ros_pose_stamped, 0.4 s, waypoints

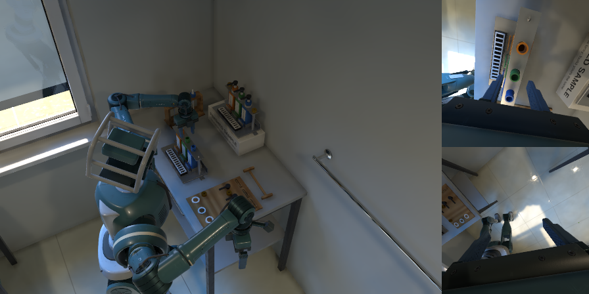R 362 -316 472, 0 0 -100, 0 -100 0, 110. L 275 514 191, 0 0 -100, 94 35 0, 50. Base. Camera 187 -981 1640, 12 68 -72, 99 -16 1
right_pose: {position: {x: 0.3621, y: -0.3165, z: 0.4721}, orientation: {x: -1.000, y: 0.000, z: 0.000, w: 0.000}}
right_gripper: {position: 0.1100}
left_pose: {position: {x: 0.2750, y: 0.5143, z: 0.1906}, orientation: {x: 0.571, y: 0.821, z: 0.000, w: 0.002}}
left_gripper: {position: 0.0496}
base: {forward: 0.0000, left: 0.0000, turn_left: 0.000}

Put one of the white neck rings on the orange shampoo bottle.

right_pose: {position: {x: 0.3617, y: -0.3165, z: 0.4723}, orientation: {x: -1.000, y: 0.000, z: 0.000, w: 0.000}}
left_pose: {position: {x: 0.2748, y: 0.5142, z: 0.1906}, orientation: {x: 0.571, y: 0.821, z: 0.001, w: 0.003}}
base: {forward: -0.0567, left: -0.0165, turn_left: 0.000}
